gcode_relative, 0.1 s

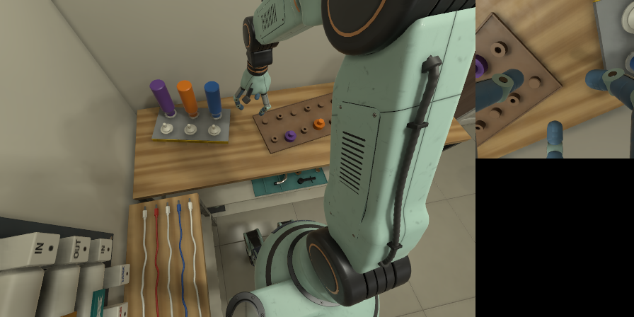R 476 24 972, 0 0 -100, 91 42 0, 68, tips 0 -42 146, 36 21 146, -36 21 146. Base. Head -14 64. Camera 32 195 1507, 42 -11 -90, -25 -97 0

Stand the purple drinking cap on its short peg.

G91 G1 X-10.6 Y-18.2 Z-10.8 A0.1 B-0.2 C-2.5 S68.3
